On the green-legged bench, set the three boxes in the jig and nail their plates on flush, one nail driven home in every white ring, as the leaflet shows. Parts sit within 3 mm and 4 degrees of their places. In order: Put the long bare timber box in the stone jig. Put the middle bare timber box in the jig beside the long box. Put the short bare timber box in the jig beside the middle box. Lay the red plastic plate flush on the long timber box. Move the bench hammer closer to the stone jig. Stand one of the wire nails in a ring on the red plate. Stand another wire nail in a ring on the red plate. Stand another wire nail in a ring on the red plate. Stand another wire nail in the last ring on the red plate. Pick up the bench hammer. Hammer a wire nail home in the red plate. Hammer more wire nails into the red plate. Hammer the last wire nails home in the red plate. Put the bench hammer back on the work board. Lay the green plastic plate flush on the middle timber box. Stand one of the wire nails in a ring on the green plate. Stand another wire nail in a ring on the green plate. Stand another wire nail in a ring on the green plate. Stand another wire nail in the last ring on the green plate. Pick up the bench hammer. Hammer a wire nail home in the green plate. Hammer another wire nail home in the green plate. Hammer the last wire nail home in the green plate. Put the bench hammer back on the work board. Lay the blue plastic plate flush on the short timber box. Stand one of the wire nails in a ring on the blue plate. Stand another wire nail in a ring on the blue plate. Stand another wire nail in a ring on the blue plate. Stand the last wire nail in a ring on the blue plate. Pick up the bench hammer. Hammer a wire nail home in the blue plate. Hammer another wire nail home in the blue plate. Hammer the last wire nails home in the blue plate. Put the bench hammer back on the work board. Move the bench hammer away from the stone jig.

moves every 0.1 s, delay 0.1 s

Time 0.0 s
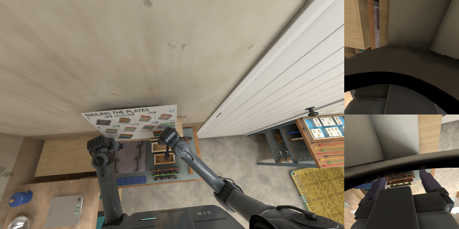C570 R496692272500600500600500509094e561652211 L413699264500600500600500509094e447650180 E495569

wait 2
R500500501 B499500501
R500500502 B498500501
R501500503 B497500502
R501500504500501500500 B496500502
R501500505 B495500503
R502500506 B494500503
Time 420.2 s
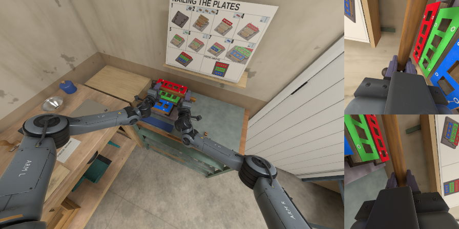C558 R522648367519517597502401517028e575619259 L479650385532516594499599484025e404596282 E508558

R506463519511500522500 L507428515510499521500e495457509
R500499508498501496500 L501507508498500494500e502508499
R494538484488500477500 L493583485487501476500e506550490
R498510487499500499500 L500515486499501498500e501507499
R506461513514500525500 L508420511513500524500e495452510
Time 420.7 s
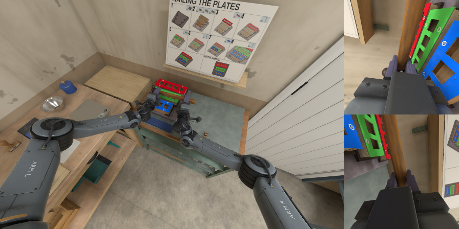C559 R522648367519516597503401516029e575619260 L479649384532514594499599485025e404593284 E508558

R503480515505500508500 L504465514504500506500e498483504
R495532492488500478500 L493572493488500477500e507546491
R496529482492500487500 L495557482493500486500e505531494
R504476503510500519500 L506443500510500518500e496465508
R506467518510500518500 L507436515509500517500
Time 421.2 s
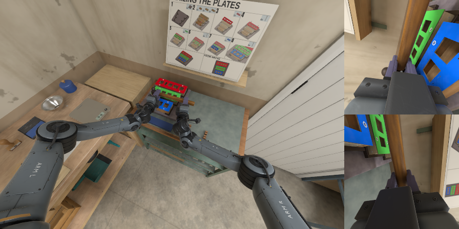C559 R523647367518515597508401514029e576619260 L479647384531515594493599486024e403588286 E508558

R498510504495500489500 L498531504494500487500
R494537483488500479500 L492579484488500478500e506545491
R500500491502500506500 L502491489503500505500e500490503
R506461516513500524500 L508422513511500524500e494452510
R502489512502501502500 L503485512501500500500e500495501
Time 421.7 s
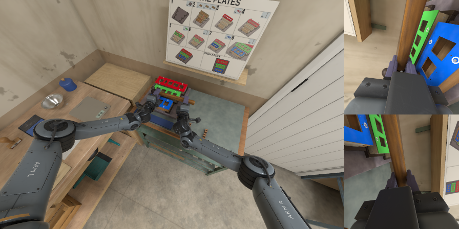C559 R524643369517512598515402510029e576618260 L480638385529514595486598490024e403585286 E508558

R494537488487500477500 L493581489487500475500e508549490
R497522484495500492500 L497539483495500491500e502521496
R506467508513500523500 L508426506512500522500e494455508
R505474516507500513500 L505451514507500512500e496474505
R496523497491500483500 L495556498491500481500e505537492
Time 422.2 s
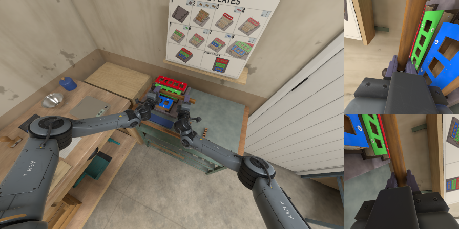C559 R524640370517510598520402506029e576619260 L481632387529512595482598493024e403586286 E508558

R495534480489500481500 L493572481e505540492
R504491490502500505500 L502483490502500504500e496488502
R509466512507500514500 L505447509505500514500e492467506
R507474517506501509500 L505458516505500507500
R503493505
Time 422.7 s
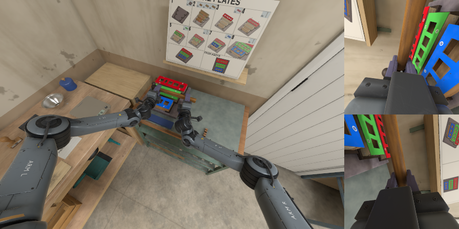C559 R524642368517513598512401511028e577619259 L480638386530515594489599488024e403588285 E508558

hold
hold
hold
hold
hold
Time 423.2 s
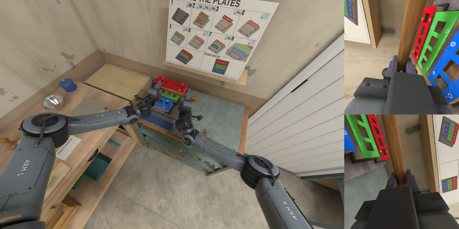C559 R525640369517512598513401510028e577618259 L481636386530514594487599490024e403587285 E508558

hold
hold
R501498503501500502500 L499495502501500501500
R501492507504500508500 L500479506504500506500
R501493509506500510500 L501475507506500509500
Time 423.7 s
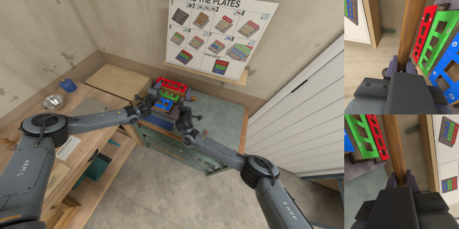C559 R524640370516512598515402509028e577619259 L481635387529514595485598490024e403586285 E508558

R496521496496501493500 L495536495496499491500e505521498
R492547481485501475500 L490596482485499473500e509555490
R498516490496500493500 L498533489495500491500e502518496
R506465514512500522500 L508427511512500521500e495457508
R504480513505500510500 L504462511505500509500e496479504
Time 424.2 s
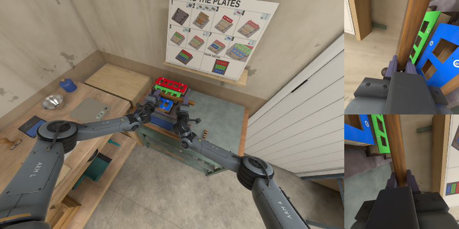C559 R523648367518515597505401514029e575620259 L479649384531515594496599485024e404594284 E508558

R495528492490501482500 L494563493489500480500e505540491
R496525485493500488500 L495551485493500487500e503529494
R504474504510500519500 L506442501510500517500e496465508
R505472514509500514500 L506448512507500513500e496470507
R497516500493500486500 L497544501492500484500e505529494
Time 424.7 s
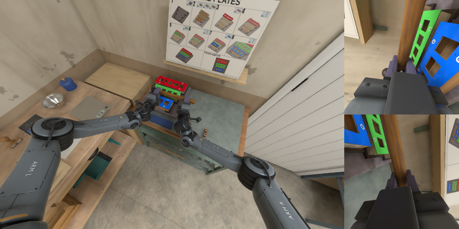C559 R524644369516513598514402510028e576620260 L480640385529514595486598490024e404588286 E508558

R495530486490500484500 L494563486491501483500
R502487497506500513500 L504466495507501512500e497478504
R505469514510500519500 L506439511508500518500e495463508
R498506505497501492500 L499522505496500490500e503517497
R495532487489500480500 L494571487489500479500e505543491
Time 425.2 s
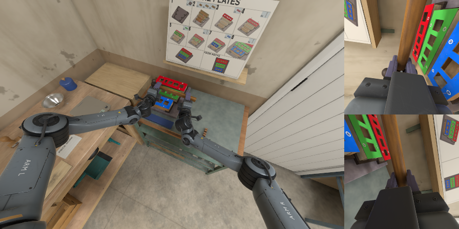C559 R524642371517511598515402509029e575620258 L480637388529513595486599490024e404592284 E508558

R501502487499500500500 L500505487499500498500e499501500
R508469506507500514500 L505447505506500514500e493467507
R507471516506501510500 L505453515506500509500e496477505
R504489509503501504500
L499501497
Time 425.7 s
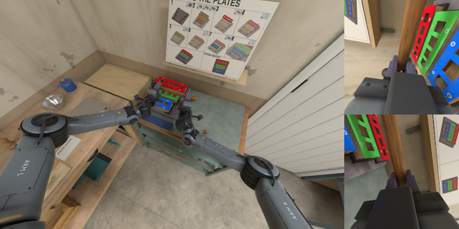C558 R524639370516512598513401510028e577619258 L480635387529513595487599490024e403587284 E508558

hold
hold
hold
hold
hold
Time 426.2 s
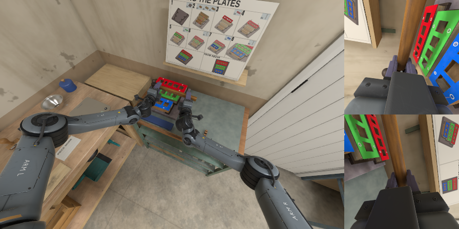C559 R525640370516512598513401510028e578619259 L480636386529513595487599490024e403587285 E508558

hold
hold
R499498498500498501500 L495499495500498499500
R496499493500496501500 L491499486500495499500
R493500489501493501500 L487500477500492500500
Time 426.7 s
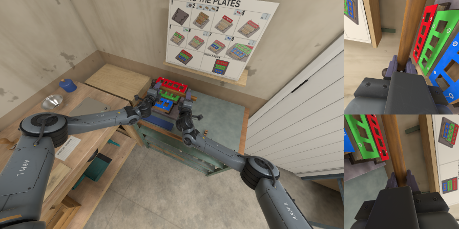C559 R524640369514513598513401511028e580619258 L479636384527514595488599489024e401587284 E508558

R491500487501492501500 L485500473500490500500
R493500490501493501500 L487500479500492499500
R496500495501496501500 L492499488500495499500
R499499499 L495498495
hold
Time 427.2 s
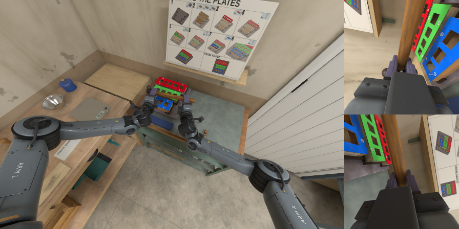C559 R520640363502512599511401512028e585619256 L474636374515514598489599488024e397588282 E508558

L499499501
hold
hold
R501487505503501507500e501496502 L501476505502500506500e498485502
R501482506503501510500 L501467507503500508500e496480501
R498509496497501492500 L497525497497501490500e501514498
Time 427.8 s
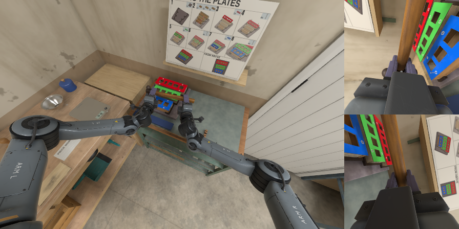C559 R520637364501510599517402510028e585618257 L474630374514513598484598490024e396583283 E508558

R496537483491501476500 L494580484491500475500e507545493
R498509494499500498500 L500514493499500497500e503507500
R503467515509500525500 L505426514509500523500e495459507
R501489511503500507500 L503479511502500505500e499490502
R496535488492500476500 L495578489491500475500e508545493
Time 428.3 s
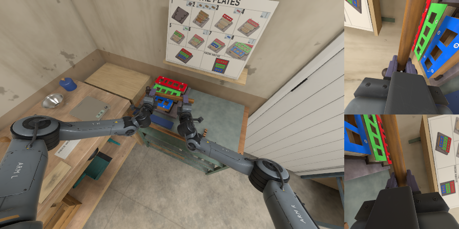C559 R519638364502511599517402510029e584619257 L473631374515513598484598490024e397584283 E508558

R498523485496500489500 L499545484496501488500e505523497
R503471508508500523500 L506433506508500522500e495462506
R502471517506500517500 L504443515505500516500e494469505
R497519498495500485500 L497547498494500483500e504529495
R497538481492500479500 L496577481492500478500e508542494
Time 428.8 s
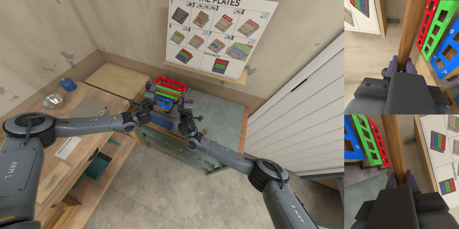C558 R519639365502511599513401511029e584619256 L473634375515513598489599488024e398591280 E508558

R502494495503500510500 L504480493503500509500e499486502
R504463519509501525500 L506425516508500524500e493457506
R500495510500501499500 L501498510500500497500e501503500
R496539485490500475500 L495585485491500474500e509549492
R499516486498500495500 L500527484498501494500e503513499
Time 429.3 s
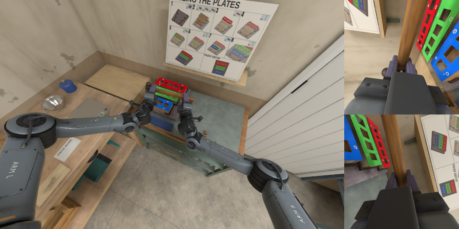C558 R519643363504514599505401514029e584620255 L472642374516515598496599486025e399595280 E508558

R504464512510500526500 L507422510509501524500e492455506
R501478515504500512500 L503459514503500510500e496478504
R496529493492500479500 L495567493492500477500e508541494
R498532481494500483500 L497564481494500483500
R503482501506500517500 L505455499506500516500e497473505
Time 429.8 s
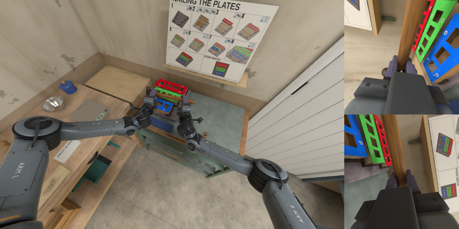C558 R518647361504516599499401517028e583620256 L472649372517515597503599484025e399594281 E508558

R504466519508500522500 L505432516506500520500e493462507
R498506506498500493500 L499521505497500490500e502516497
R496539482491500476500 L495583483492501475500e509548492
R500506489500500502500 L502504488501501501500e501499501
R504462516509500527500 L506422513508500527500e492452507
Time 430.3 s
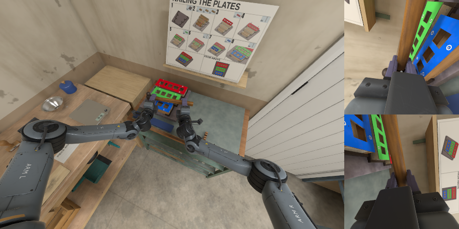C559 R518647360503515599501401515029e583620256 L472648371517514598501599486025e399591282 E508558

R501486513502501506500 L502477512501500504500e497490501
R496536488491501476500 L495579489491500474500e509547492
R498526483496500489500 L498548482496500488500e506525497
R504471507508500523500 L506433505508500522500e495461508
R503471517506500517500 L504443515505500516500e493469505
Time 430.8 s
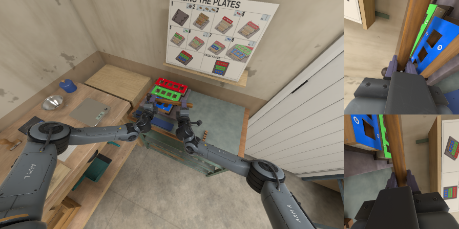C559 R518647361504515599502401515029e583620257 L472648371517515597499599485024e399593282 E508558

R497518499495500485500 L496545499495500483500e504529494
R497537481492500479500 L495576482492501478500e507542493
R501494495503500510500 L503479493503501509500e498485503
R504464518509500524500 L505426515507499524500e493457508
R500494510501500500500 L501496510500500497500e501501501
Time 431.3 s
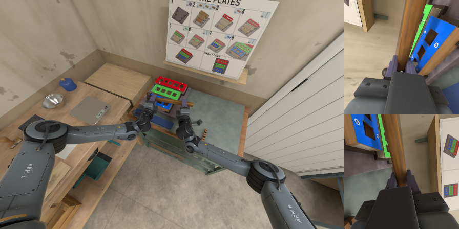C559 R519645362503514599508401513029e583620257 L473643372516515598492599486024e398590283 E508558

R497538484490500475500 L495584485491500473500e509549491
R500522480495500489500 L499543480495500488500e504523496
R506477502505500514500 L504456501504500513500e494474504
R506471515505500513500 L502450513504500513500e493473505
R503483512 L501474512
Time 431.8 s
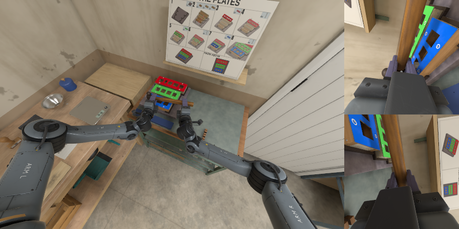C559 R519644361502514599508401514028e584620256 L473642372516515598493599486024e398590283 E508558

hold
R502502495500501501500
hold
hold
hold
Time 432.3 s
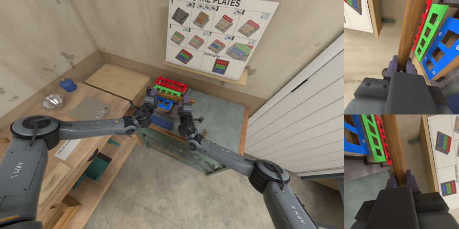C559 R520640363502512599512401512028e585620256 L474636373516514598489599488024e397587282 E508558

hold
hold
L498499501
R501498503501500502500 L498495502501499501500
R500490507503501509500 L499475506503499508500
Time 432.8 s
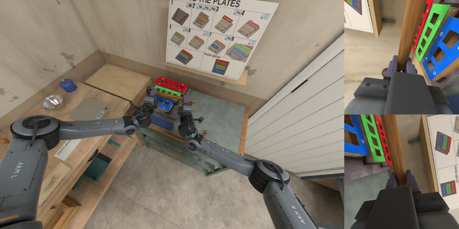C559 R520640363502512599512401512028e585620256 L474636373516514598489599488024e397587282 E508558

R500487508504501512500 L500468508504500511500
R497516495497501493500 L496530496497500491500e504516499
R496548479489501471500 L493600480490500469500e512556492
R499522487496500488500 L499545486496500487500e506525497
R503467514509500523500 L505429511508500522500e493460507
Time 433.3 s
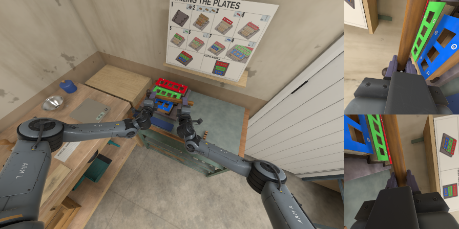C559 R518648360505516599499401516029e583621256 L472649371518514597504599485025e399594281 E508558

R502471517506500517500 L502443515505500516500e493469506
R497520495494500485500 L496548496495500483500e506530495
R497536480492500479500 L496576481493500478500
R502492497503500510500 L504478495503500508500e499485503
R504462520509500524500 L505425516507500524500e492456508
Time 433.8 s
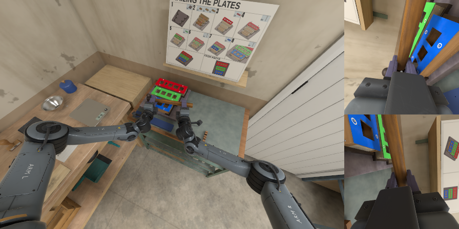C559 R518648360504516599500401516028e583621256 L472649371518514597502599485024e399595281 E508558

R500494510500500499500 L500497509500500497500e500503500
R496539484491500475500 L494584484491500473500e510551492
R500515485498500495500 L500527484498500494500e504513499
R504463513509500526500 L506421511509500525500e493454508
R502477516504500511500 L503458515504500510500e496479504
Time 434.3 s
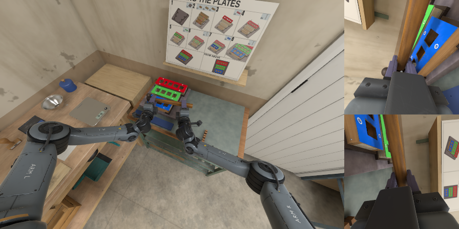C559 R519645361502513599509401513029e583621256 L473642372516515598491599487024e398585284 E508558

R497529493493501479500 L495567493492500477500e508543493
R497532481494500483500 L497564481494500482500e508535495
R502481501506500517500 L504455499506500516500e497472506
R503465518507500521500 L504432516506499520500e492461506
R498506505497500492500 L498520505497500490500e503517498
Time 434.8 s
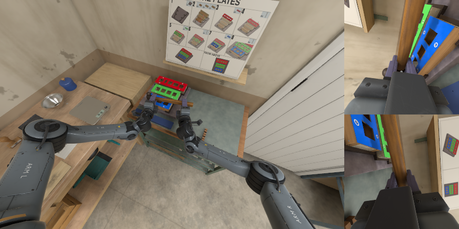C559 R519644362502513599511401512029e583621257 L473641372515514598489599487025e398588284 E508558

R496539482491500476500 L495582483492500475500e510548492
R500507489500500502500 L501506488501501501500e502501501
R504462515509500526500 L505424512508500526500e492454508
R502487512502500505500 L502478512502500503500e498491502
R498534489492500476500 L495575490492500474500e509546492
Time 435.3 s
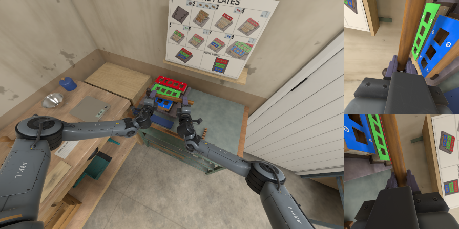C559 R519641363502511599517402510029e583621256 L473635374515513598483598489024e398585284 E508558

R500524481494500485500 L498551481495500484500e505528495
R506479499504500512500 L503460498504500510500e494476504
R507468515505500514500 L504447513504500514500
R504480514503501507500 L501469514
hold
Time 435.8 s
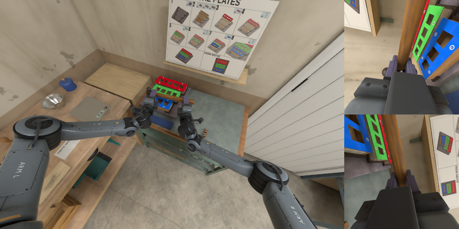C559 R520640364502512599511401512028e585620255 L474636374516514598489599488024e397587282 E508558

hold
hold
hold
hold
hold
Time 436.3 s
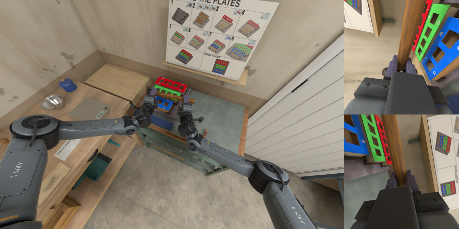C559 R520640363502512599511401512028e585620255 L474636373516514598489599488024e397587282 E508558

hold
hold
R501493507503500509500 L500479506503499507500
R500493509505500512500 L500473507505499510500
R497520496497500492500 L496535495497499491500e506519499
